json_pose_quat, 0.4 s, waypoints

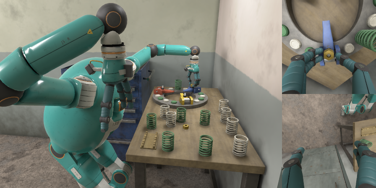R 328 -418 1069, 0 0 -100, 0 100 0, 126, tips 0 -75 146, 12 74 147, -12 74 147. L 461 591 889, -1 1 -100, -70 72 1, 31, tips 0 25 145, 12 -24 147, -12 -24 146. Base. Camera 544 -878 1287, -29 90 -31, 95 30 -2
{"right": {"position": [0.328, -0.418, 1.069], "rotation": [0.001, 0.001, -1.000, -0.002], "gripper": 0.126, "thumb": [0.000, -0.075, 0.146], "index": [0.012, 0.074, 0.147], "middle": [-0.012, 0.074, 0.147]}, "left": {"position": [0.461, 0.591, 0.889], "rotation": [0.001, 0.375, -0.927, -0.004], "gripper": 0.031, "thumb": [0.000, 0.025, 0.145], "index": [0.012, -0.024, 0.147], "middle": [-0.012, -0.024, 0.146]}, "base": [0.000, 0.000, 0.000]}

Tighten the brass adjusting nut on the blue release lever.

{"left": {"position": [0.461, 0.591, 0.888], "rotation": [0.002, 0.394, -0.919, -0.004], "gripper": 0.026, "thumb": [0.000, 0.021, 0.146], "index": [0.012, -0.018, 0.147], "middle": [-0.012, -0.020, 0.147]}}
